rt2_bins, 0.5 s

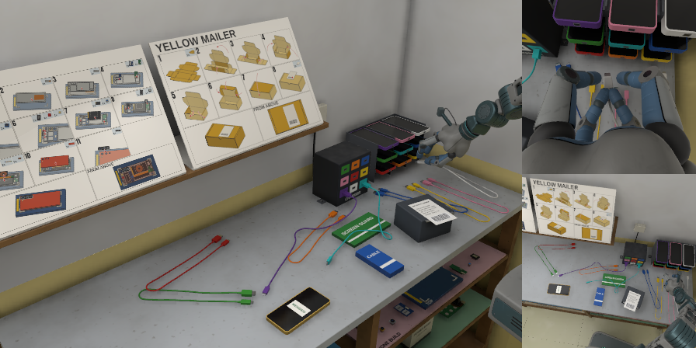R 700 -163 108, 63 19 -76, -30 -84 -46, 22, tips 0 -31 158, 31 0 157, 0 10 156, -9 0 156. Base. Camera -368 1014 854, 78 -41 -47, -47 -88 -1

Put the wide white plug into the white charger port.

0 112 203 142 128 127 147 244 128 128 128 128 128 128 128 128 128 128 128 128 128 128 128
